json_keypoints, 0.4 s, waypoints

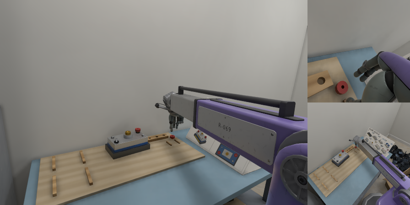R 849 -89 91, 0 0 -100, 71 -70 0, 42, tips 15 19 122, 24 76 123, 6 76 123, -9 31 78, -18 32 70. Base. Camera -63 308 473, 94 -27 -23, -27 -96 4
{"arm": {"points": [849.7, -89.5, 210.5, 827.3, -67.4, 90.6, 871.7, -111.3, 90.4], "thumb": [15.1, 18.7, 122.2], "index": [24.2, 76.2, 123.3], "middle": [6.0, 76.1, 123.2], "ring": [-8.6, 31.2, 78.2], "little": [-18.2, 32.1, 70.0]}, "base": [0.0, 0.0, 0.000]}

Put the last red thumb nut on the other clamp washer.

{"arm": {"points": [865.0, -91.9, 151.0, 843.2, -69.4, 31.0, 886.4, -114.6, 31.0], "thumb": [15.3, 18.6, 122.2], "index": [24.5, 75.7, 123.4], "ring": [-8.6, 31.1, 77.3], "little": [-18.1, 32.3, 70.6]}}
